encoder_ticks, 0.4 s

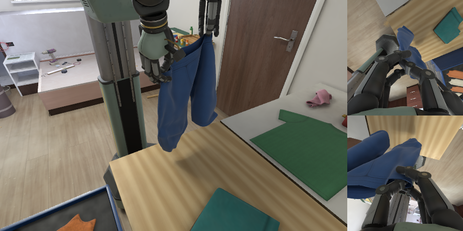R joints 114 28 -119 102 -59 33 -111, 486 -90 368, -23 22 -95, 9 -96 -25, 0, tips 0 2 142, 23 -10 141, 0 14 150, -23 -9 141. L joints 134 21 -122 111 -62 32 -43, 483 91 461, 1 0 -100, 76 -65 1, 0, tips 0 -3 140, 23 4 141, 0 -17 149, -23 4 142. Torso joints 922. Base. Camera 910 -364 594, -65 48 -59, 60 80 0
3342,2371,694,3208,1374,2424,782,0,0,2,142,23,-10,141,0,14,150,-23,-9,141,3567,2282,665,3313,1343,2409,1561,0,0,-3,140,23,4,141,0,-17,149,-23,4,142,922,0,0,2048

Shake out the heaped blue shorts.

3381,2365,700,3253,1341,2369,848,0,0,16,133,23,-10,141,0,-9,140,-23,-9,141,3539,2289,665,3315,1338,2382,1719,0,0,-14,134,23,3,141,0,6,140,-23,4,142,922,0,0,2048
